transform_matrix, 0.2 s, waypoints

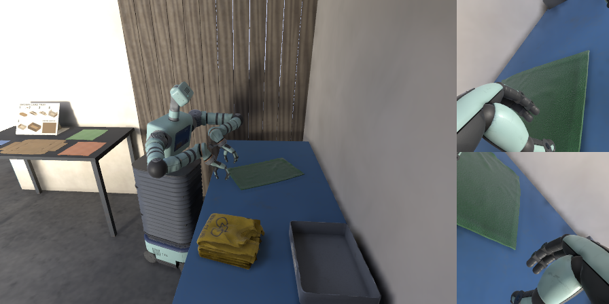R 471 -173 92, 5 1 -100, 97 23 5, 36, tips 13 15 104, 18 64 105, 3 64 105. L 446 36 93, 5 1 -100, -100 -2 -5, 37, tips 13 -15 104, 18 -65 106, 3 -64 105. Base. Camera 990 -1356 848, -34 84 -42, 93 36 -2
right matrix: -0.226 0.973 0.054 0.471 0.974 0.226 0.005 -0.173 -0.007 0.054 -0.999 0.092; gripper: 0.036; thumb: 0.013 0.015 0.104; index: 0.018 0.064 0.105; middle: 0.003 0.064 0.105
left matrix: 0.017 -0.998 0.054 0.446 -1.000 -0.017 0.009 0.036 -0.008 -0.054 -0.999 0.093; gripper: 0.037; thumb: 0.013 -0.015 0.104; index: 0.018 -0.065 0.106; middle: 0.003 -0.064 0.105
base: 0.000 0.000 0.000

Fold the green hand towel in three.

right matrix: -0.226 0.973 0.054 0.471 0.974 0.226 0.007 -0.173 -0.006 0.054 -0.999 0.092; gripper: 0.037; thumb: 0.013 0.014 0.104
left matrix: 0.018 -0.998 0.053 0.446 -1.000 -0.017 0.010 0.035 -0.009 -0.054 -0.999 0.092; thumb: 0.013 -0.014 0.104; index: 0.018 -0.064 0.106; middle: 0.003 -0.065 0.105
base: 0.010 -0.046 0.124
